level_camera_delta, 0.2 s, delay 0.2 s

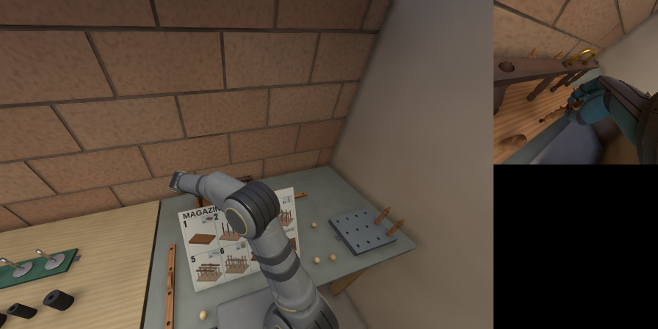R -130 556 472, 4 100 3, 77 -5 63, 11, tips 13 27 104, 20 50 105, 5 51 105. Base. Camera 720, 0 61 79, 100 0 0

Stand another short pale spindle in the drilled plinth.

R500510500500500500489t501506499i499497499m500496499
